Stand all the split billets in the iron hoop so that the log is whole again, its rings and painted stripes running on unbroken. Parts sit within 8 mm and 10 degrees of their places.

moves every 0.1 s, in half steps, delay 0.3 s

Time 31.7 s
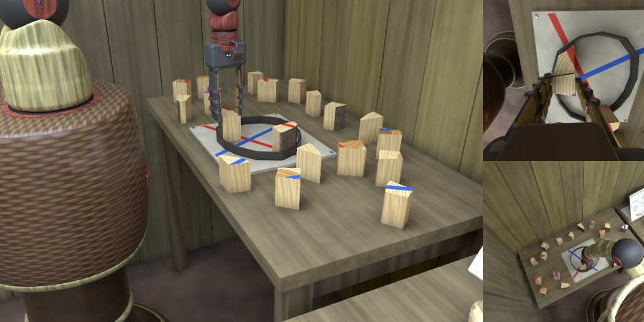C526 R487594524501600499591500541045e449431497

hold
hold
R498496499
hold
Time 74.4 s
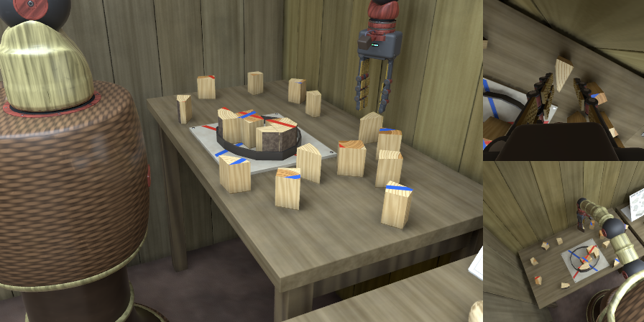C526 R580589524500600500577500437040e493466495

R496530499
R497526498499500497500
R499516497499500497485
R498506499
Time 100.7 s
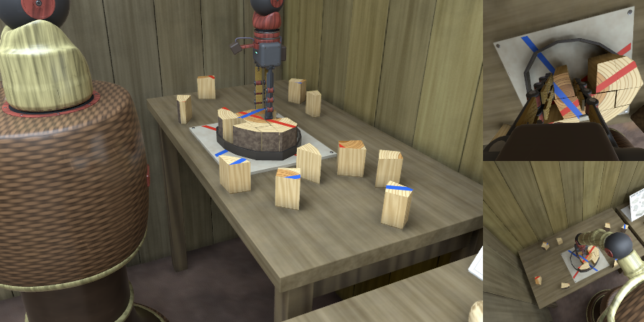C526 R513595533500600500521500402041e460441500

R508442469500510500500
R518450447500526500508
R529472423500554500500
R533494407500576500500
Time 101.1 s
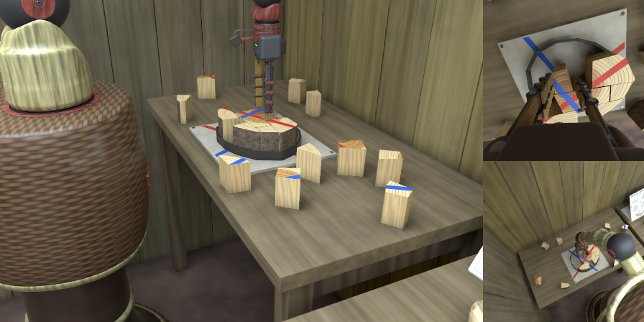C526 R513589532500600500519500402041e458438498

R534502402500586500500
R533500404497588501500
R533500404497590501500
R534500405498588499500
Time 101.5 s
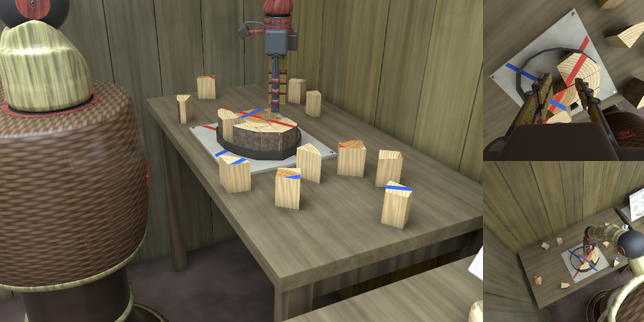C526 R519584515500600501476501403049e457433489

R533500407498582499500
R530500415498570499500
R524504427498548499500
R518510444498526499500
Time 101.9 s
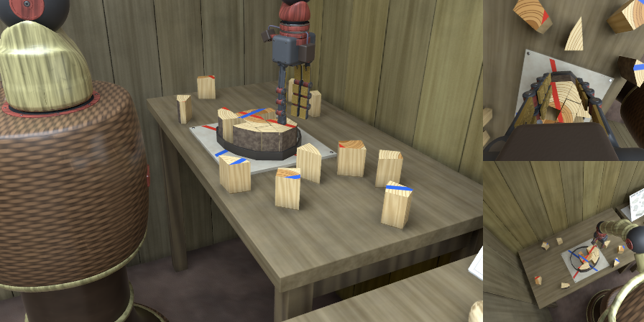C526 R526585495500600501422500437049e461434480

R512516464498510499500
R505518482
hold
hold
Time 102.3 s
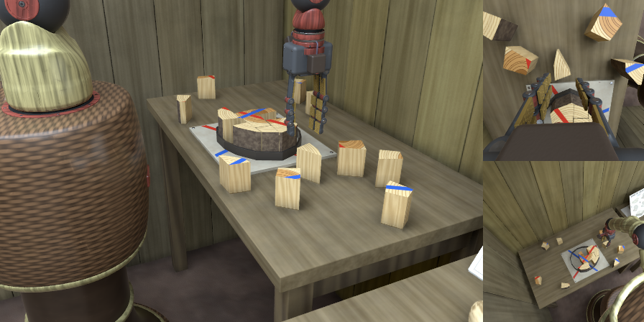C526 R531587481500600501407500465049e465435472

R498496499
hold
R499502497
R500512500
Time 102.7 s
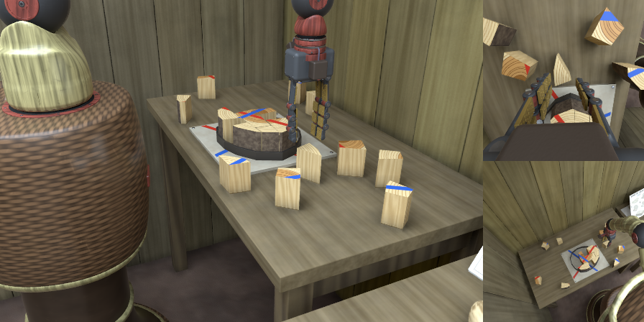C526 R531589480500600500407500464049e466437472

R500524500
R498530499
R499528497
R499520497
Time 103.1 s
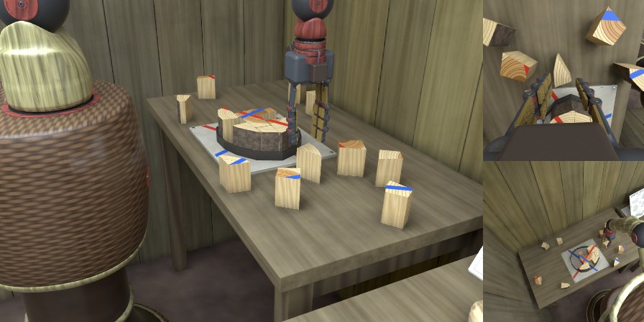C526 R531591480500600500407500464049e467438472

R497512498
hold
R498498499
R498496499500500500485
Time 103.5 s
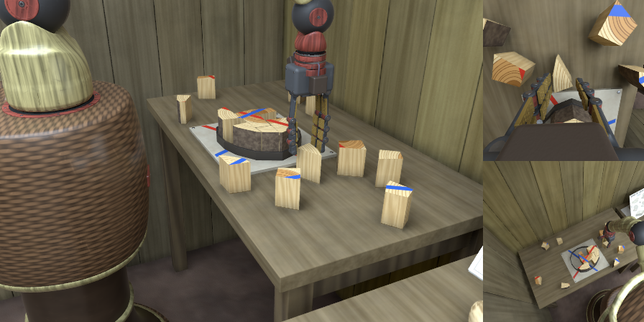C526 R531597480500600500407500464049e471441472

R498498499
hold
hold
hold
hold
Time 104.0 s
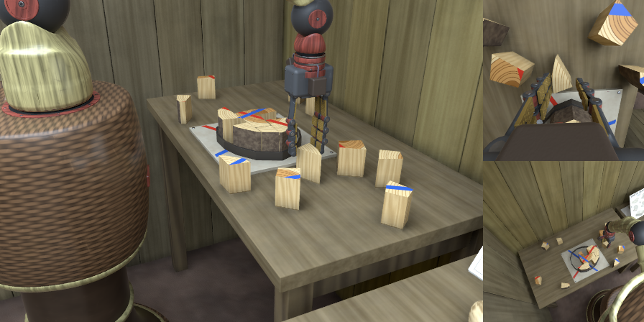C526 R531598480500600500407500464049e471442472

R498494499
R498478499
R499454502
R499424509500506500500
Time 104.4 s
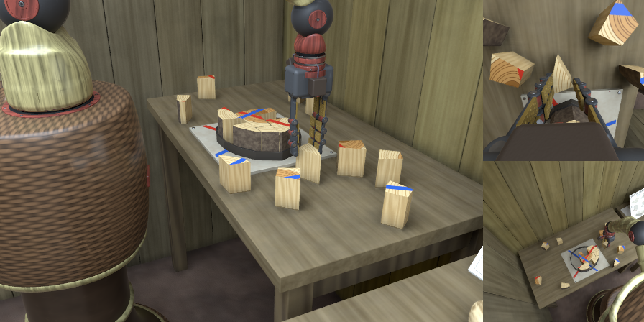C526 R531598480500600500407500464039e471442472

R497404519500512500500
R496404543500518500500
R493418565500524500500
R493442587500528500500
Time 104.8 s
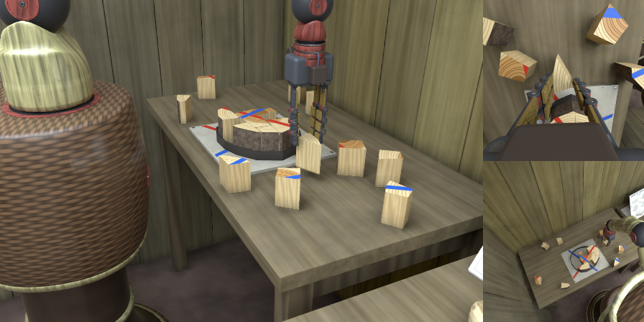C526 R531589481500600500406500466038e467437472

R491466600502530501500
R491484604502528501500
R492494603502526501500
R491500590503522499500
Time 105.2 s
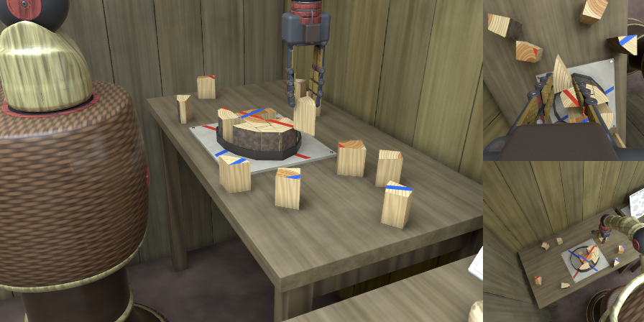C526 R530572494501600499402501482038e457429477

R491506575503514499500
R495512552503506499500
R497520527
R498516506
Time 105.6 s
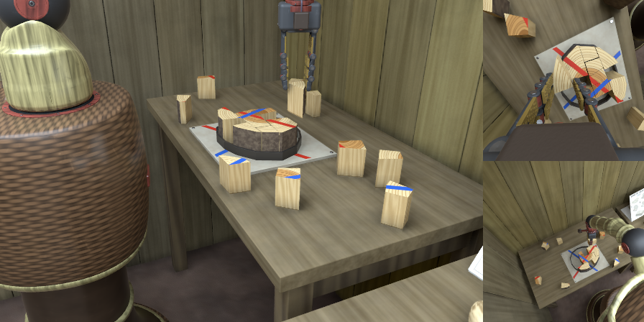C526 R529571516500600499400500502038e457430487

R500504500
hold
R497496498
hold
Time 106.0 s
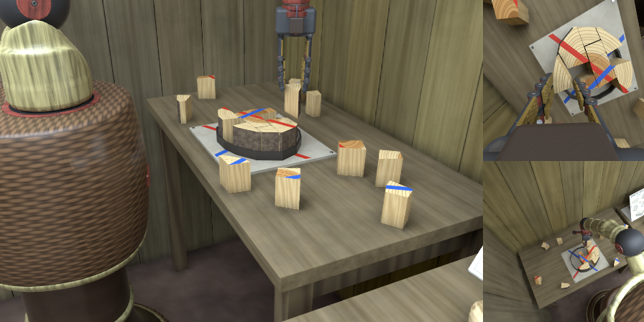C526 R529575523500600500400500504038e459433491

R498508499
R500520500499500502500
R500538500
R500550500
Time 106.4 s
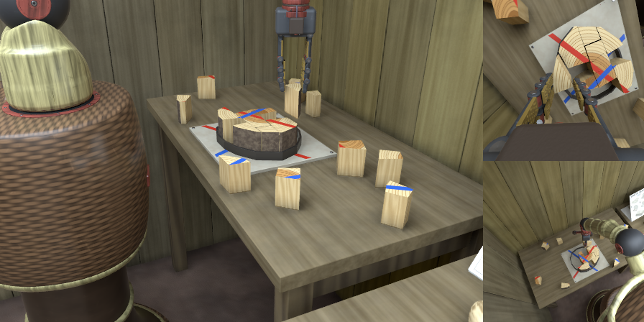C526 R529575523500600500400500504038e459433491

R494550498
R493538500
R494528501
R496528499
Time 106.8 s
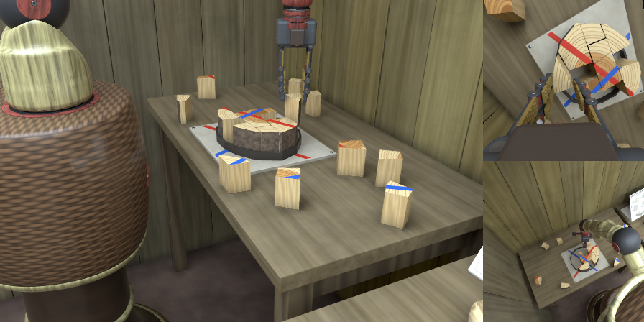C526 R529583524499600499400499504038e464438493

R498524496
R500520493
R501512491
R499506494
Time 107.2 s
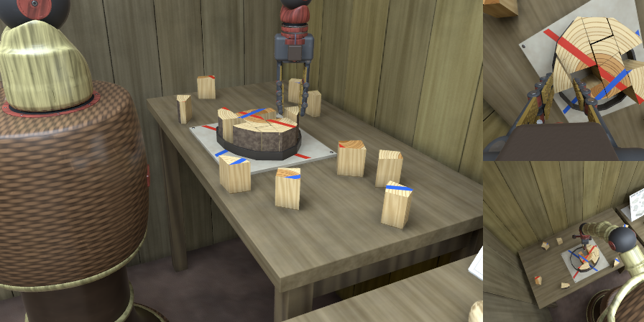C526 R528591524499600499400499504038e467442495

R498500499
hold
hold
hold
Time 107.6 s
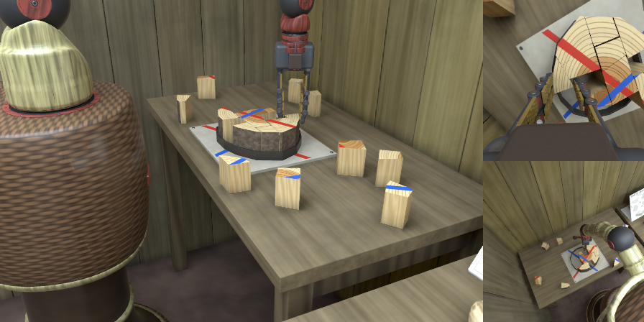C526 R528595523499600499400499504039e469444495

R499500497501500498510
R499500497501500498506
hold
R498498499500500500500
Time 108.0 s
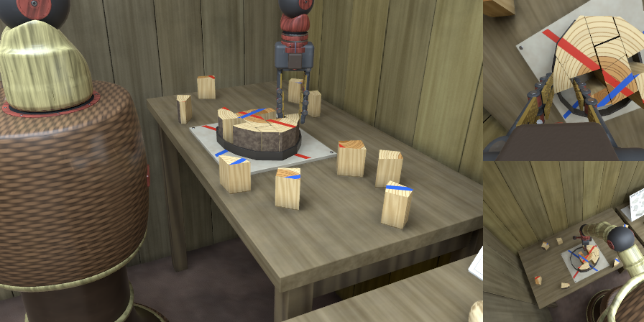C526 R528595523499600499400499504038e469444496

hold
hold
R498488496
R498466496
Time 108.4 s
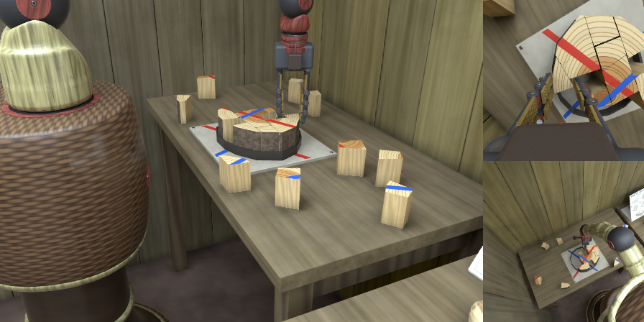C526 R528596523499600499400499504043e469444495

R499448487
R495442463
R491452434500502500512
R488474410
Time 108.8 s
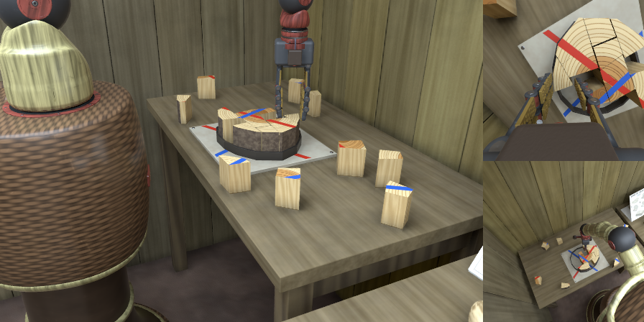C526 R528592523500600499400500504045e467443495

R485494396500504500500
R485500392500504500500
R488498391499504502500
R487498393499504502500
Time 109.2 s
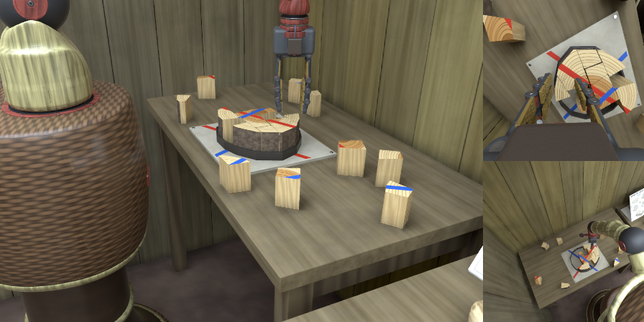C526 R526584508500600500400500505045e462435487

R485500392498504499500
R485500392498504499500
R485500392497504501500
R488500396497504501500
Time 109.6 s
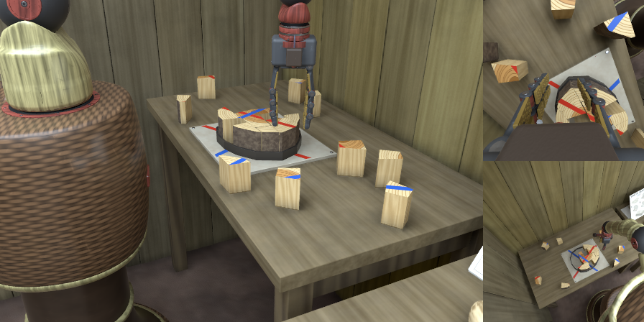C526 R523584486500600501400500509057e460432475

R488502403498504499500
R489504416
R491508434
R496514459
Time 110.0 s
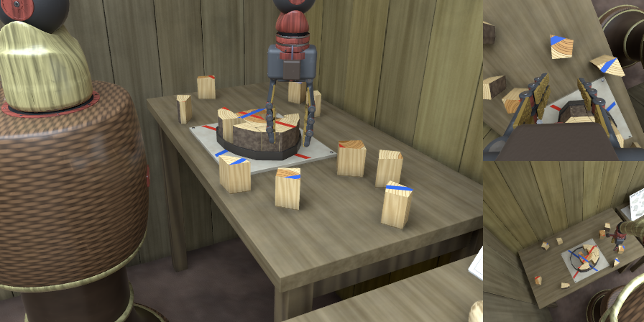C526 R520585463500600501401500512057e458431465

R499518480
hold
R497500498
hold
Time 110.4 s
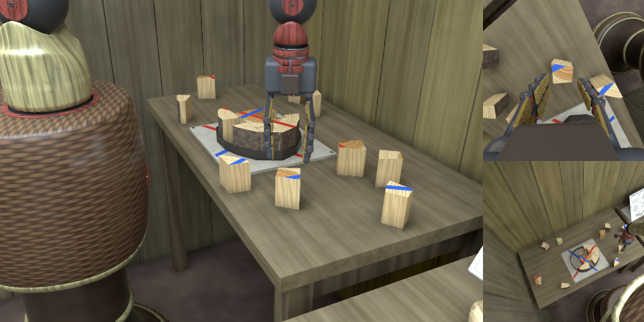C526 R519588451500600501401500512057e458432458

hold
R499498502
hold
R501498503
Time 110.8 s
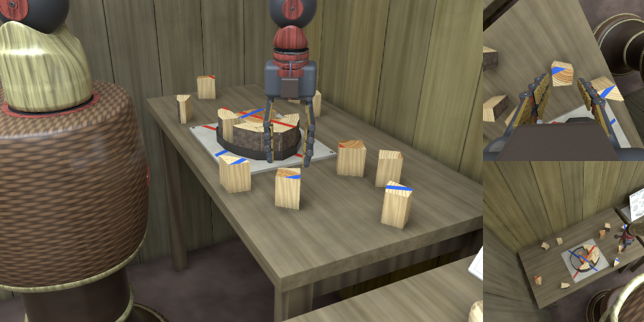C526 R518589451500600500401500512057e459432457

R501498503
hold
hold
R498510499
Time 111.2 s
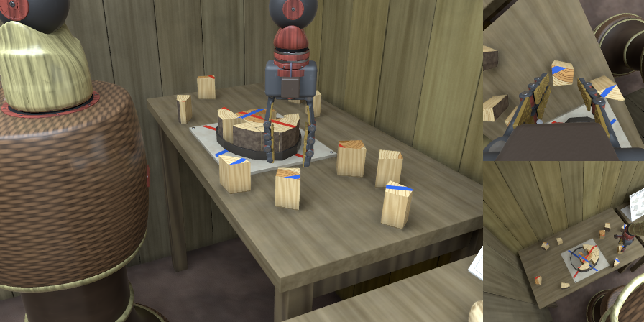C526 R519589451500600500401500512057e460433458

R498522499
R498530499
R498530499
R498524499
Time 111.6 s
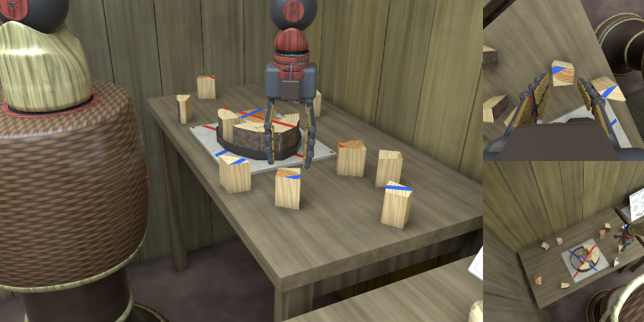C526 R519591451500600500401500512057e460433458

R498514499500500500500
R497506501
hold
hold
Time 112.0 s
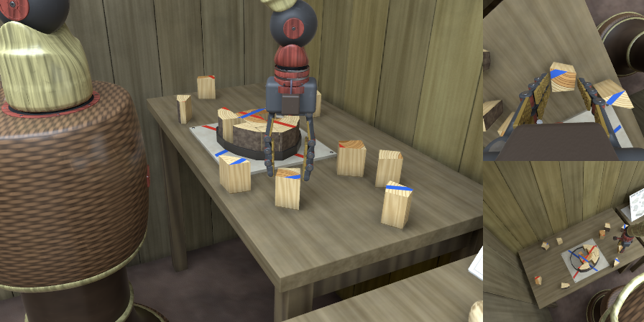C526 R519597451500600500401500512057e465437457

R498496499500500500486
hold
hold
hold
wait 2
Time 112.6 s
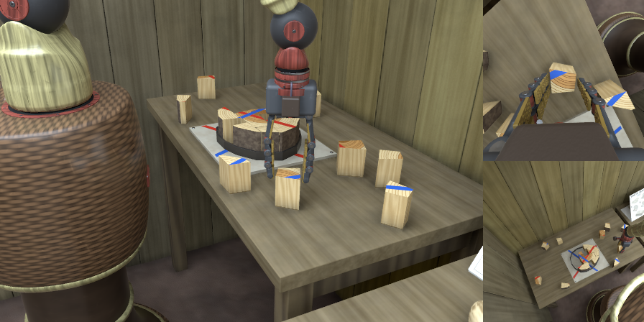C526 R519598451500600500401500512057e466438457

hold
hold
R497494501
R497474501500500500495
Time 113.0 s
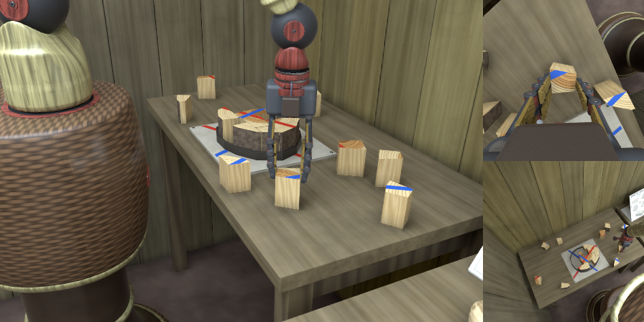C526 R519598451500600500401500512047e466438457

R498448506
R497422519500498500500
R493410539500496500500
R490416563500490500500
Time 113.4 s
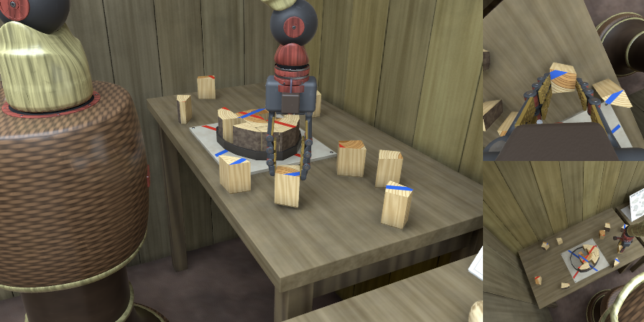C526 R519594451500600500401500512046e464437457

R486430582500484500500
R485450595502480501500
R486464604502478501500
R484478607502478501500
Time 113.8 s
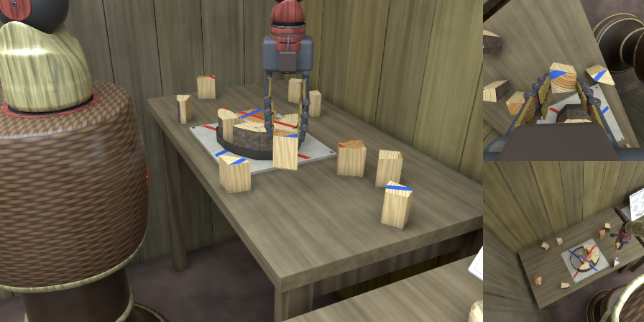C526 R517577461500600499400500507046e453427462

R483486609502478501500
R483490609502478501500
R483494609502476501500
R485498610503476499500
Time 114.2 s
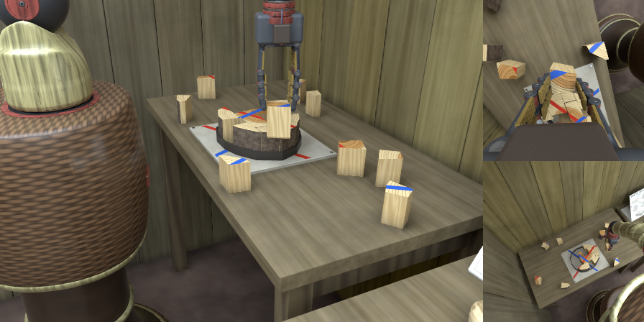C526 R515571484500600499400500491046e446423471

R485500610503478499500
R483498609502478501500
R483498609502478501500
R483498609503480502500
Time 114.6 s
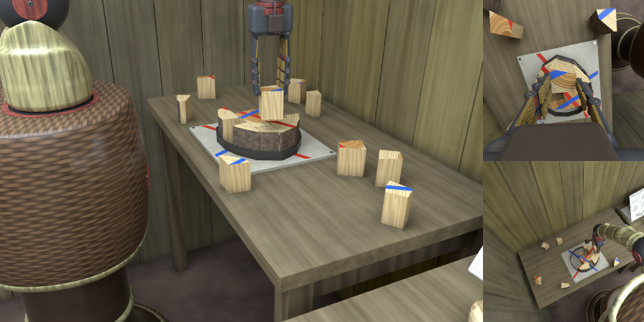C526 R512571507500600498403500475046e446424480

R486498604504484501500
R486502589503490499500
R489508572503494499500
R492516548
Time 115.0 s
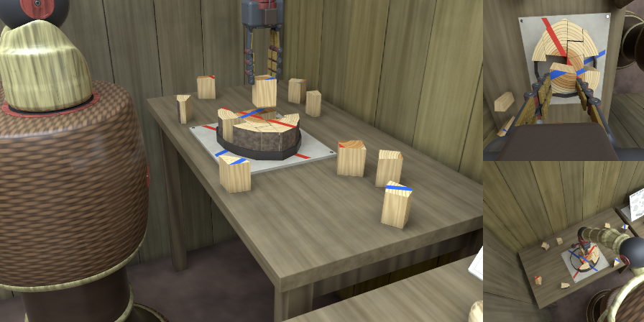C526 R509571531499600499408499461046e447426491

R496520524
R498514506
hold
hold
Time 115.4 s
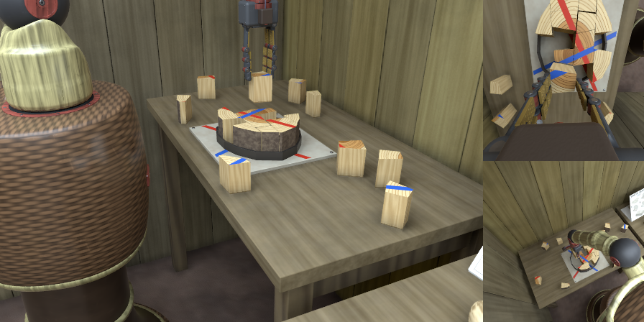C526 R508574544500600499410499457046e448430499

hold
hold
hold
hold
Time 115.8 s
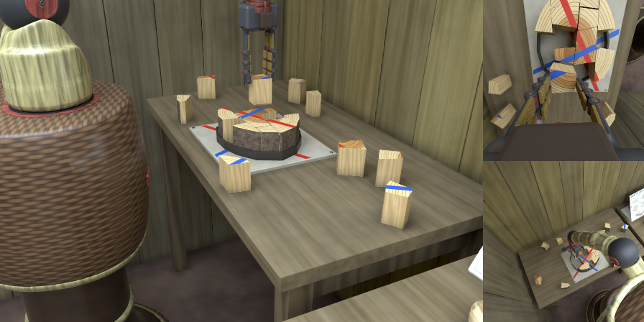C526 R508575545500600500410500457046e449431500

R498494496
hold
R498496496
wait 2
R498508499
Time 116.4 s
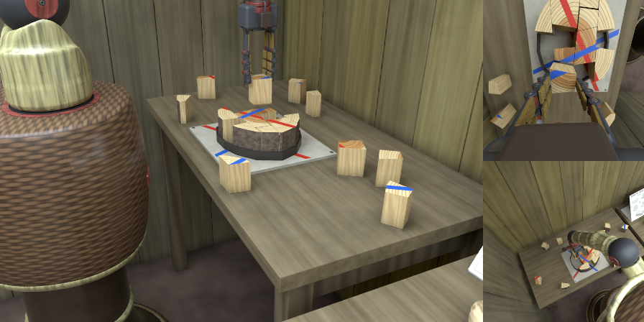C526 R508575545500600500410500457046e449431500

R498524499
R498542499
R498548499
R497546498
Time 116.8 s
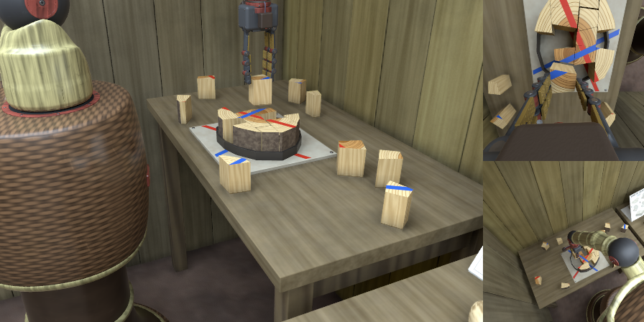C526 R508576545500600500410500457046e449431500

R498536496
R498530496
R498528496
R498524496
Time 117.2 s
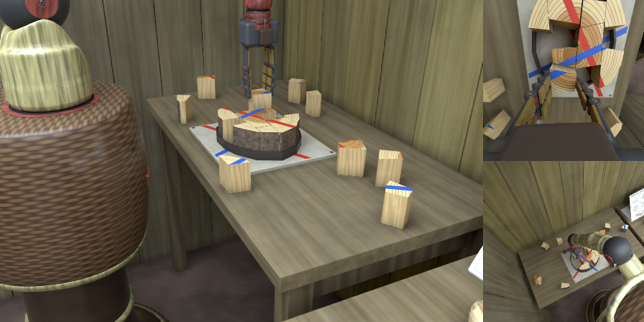C526 R508586545499600499410499457046e454436504

R497518493
R497510493
R498504496
R498500499
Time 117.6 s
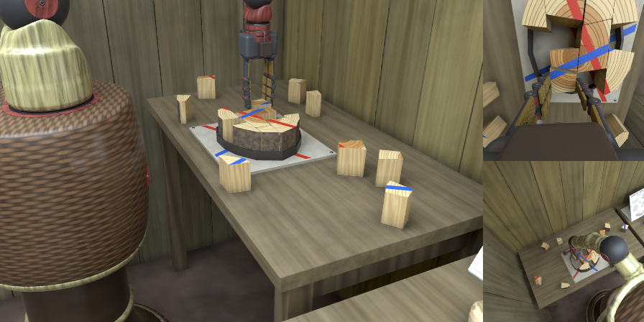C526 R508593544500600500410500457046e457440506

hold
hold
R498496499
hold
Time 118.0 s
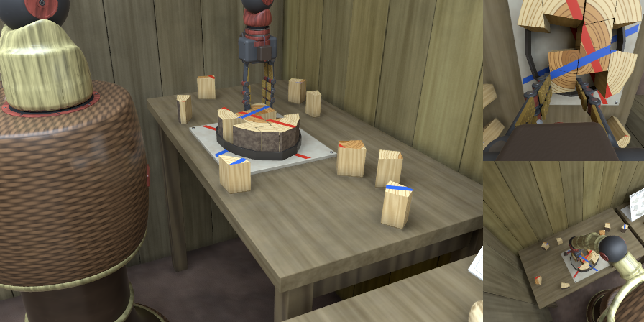C526 R507595544500600500410500457046e458441506

hold
hold
R499496497500500500510
R499496497500500500505
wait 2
R498490499
R498472499
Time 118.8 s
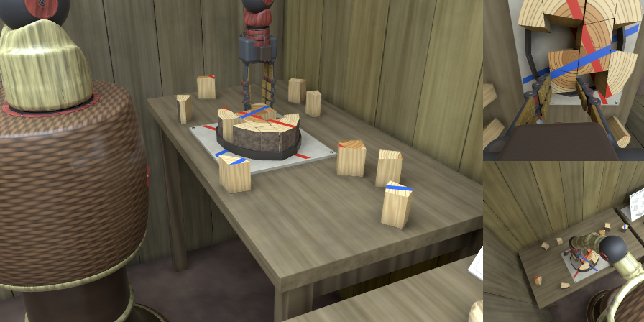C526 R507595544500600500410500457047e458441506

R505454503500496500500
R522442514500490500500
R541450529500474500500
R564472548500448500500
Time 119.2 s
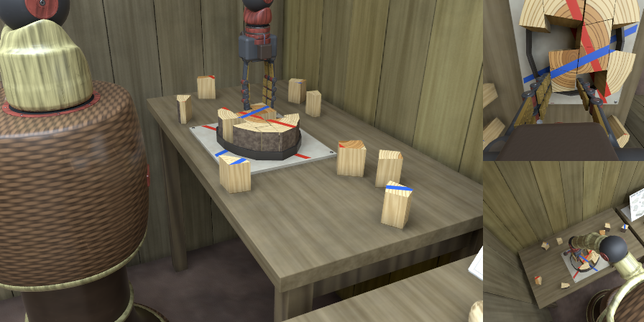C526 R508593544500600500410500457051e457440505

R576494555499426502500
R583502560500416500500
R581500559503412499500
R578496556503410499500
